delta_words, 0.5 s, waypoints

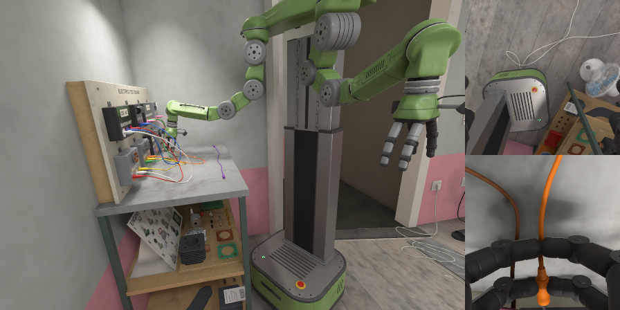R -394 302 1185, -23 97 -3, 16 1 -99, 0, tips 18 -7 130, 18 5 130, -18 10 129, -18 -11 129. L 421 179 491, 0 100 0, -86 0 -51, 126, tips 18 74 147, 18 -74 147, -18 -74 147, -18 74 147. Base. Camera 1199, -2 28 96, 100 7 0

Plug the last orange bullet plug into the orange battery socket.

R left 11 up 2 near 2 tipnear 1 cw 1 tipleft 1t500517486i500473477m500474481r500526481 L right 0 B500500500
